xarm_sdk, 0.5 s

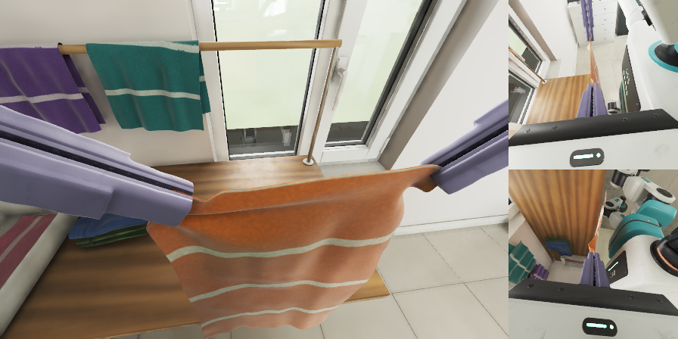R 265 -153 363, -6 61 -79, -99 -11 -2, 2. L 239 59 360, 14 -78 -61, -99 -16 -1, 3. Base. Head 0 42. Camera 153 0 465, 74 0 -67, 0 -100 0
right.set_servo_cartesian([265.4, -153.2, 363.2, -178.9, 38.1, -83.0])
right.set_gripper_position(13)
left.set_servo_cartesian([238.8, 59.1, 359.7, -178.9, -52.1, -81.5])
left.set_gripper_position(17)
base.move(0.0, 0.0, 0.0)
head.move(0.0, 42.0)

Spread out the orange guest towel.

right.set_servo_cartesian([345.3, -142.8, 306.4, -178.0, 33.1, -84.2])
right.set_gripper_position(0)
left.set_servo_cartesian([318.7, 69.8, 302.7, -193.3, -52.0, -61.6])
left.set_gripper_position(0)
base.move(0.1, 0.0, 0.0)
head.move(-0.1, 42.0)
